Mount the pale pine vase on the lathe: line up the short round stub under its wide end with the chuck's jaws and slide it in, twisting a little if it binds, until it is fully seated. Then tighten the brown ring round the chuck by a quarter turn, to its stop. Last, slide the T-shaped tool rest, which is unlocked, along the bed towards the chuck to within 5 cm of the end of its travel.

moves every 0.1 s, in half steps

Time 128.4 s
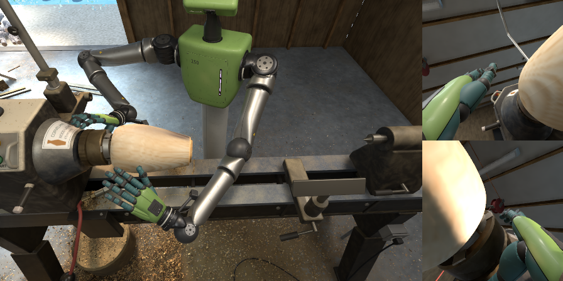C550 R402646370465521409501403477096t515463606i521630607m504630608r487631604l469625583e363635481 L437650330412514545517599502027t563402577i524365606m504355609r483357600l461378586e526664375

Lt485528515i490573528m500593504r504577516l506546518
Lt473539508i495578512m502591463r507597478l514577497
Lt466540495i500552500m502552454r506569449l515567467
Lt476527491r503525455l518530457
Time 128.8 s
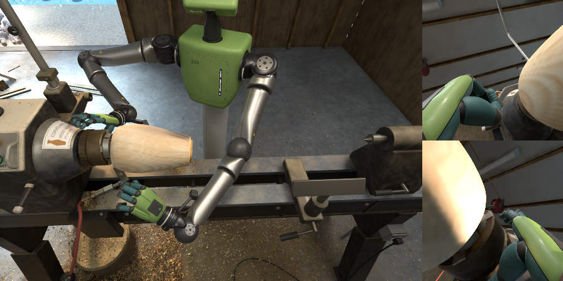C550 R402646370465521409501403477096t515463606i521630607m504630608r487631604l469625583e363635481 L437650330412514545517599502000t530446585i516448626m506455582r490459576l477459575e526664375

Lt489514495l506505476
Lt496503497i500502499m500501498r500500495
L504504497501500496500t498502499i500503499m501500495l500500498
R498500498 L519520491508496485500
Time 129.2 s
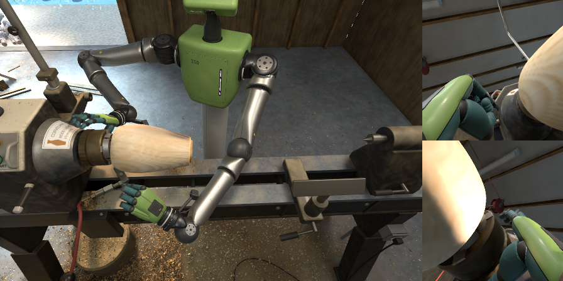C550 R401646370465521409501403477096t515463606i521630607m504630608r487631604l469625583e363635481 L437651330412516545519598503000t523455581i517452625m506456576r490460566l478461560e527664375

R497500494 L534538485518494471500l500500499
L540550484531494461500t499500499e583540502
L537554491542494457500e587534503
L526552500549498462500
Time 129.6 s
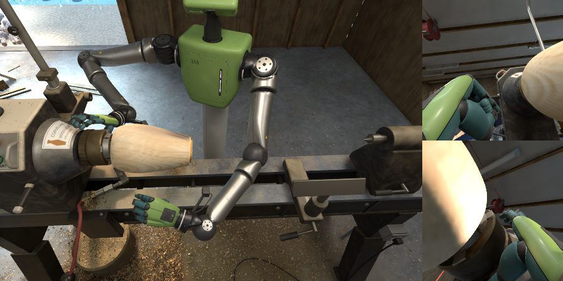C550 R401646369465521409501403477096t515463606i521630607m504630608r487631604l469625583e363635481 L446662327417529547546585527000t522456580i517453624m507456574r490460566l478461560e543672375

L513546506556502468500i500499500
L497538510561506473500
L486530514562510479500e499514510
L474524516562512485500
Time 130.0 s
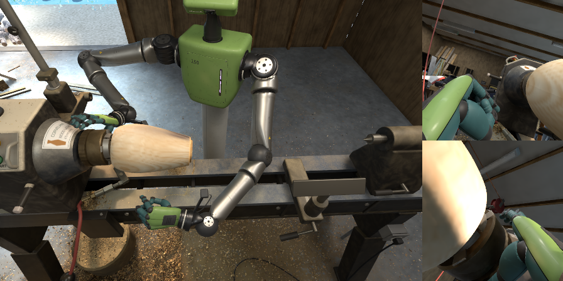C550 R401646369465521409501403477096t515463606i521630607m504630608r487631604l469625583e363635481 L445669331425519563562555556000t521456580i518454624m507456574r490460566l478461560e548676377

L468520515563514487500i500498501
L462514516561518489500
L454510519562520493500
L449504522562522493500
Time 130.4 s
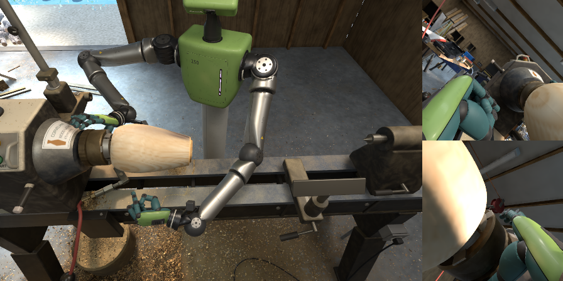C550 R401646369465521409501403477096t515463606i521630607m504630608r487631604l469625583e363635481 L436671335435491576573520565000t521456580i518452625m507456574r490460566l478461560e540675378

L445500524560524493500
L439494527560526493500
L436490532558526496500
L439484537554526496500
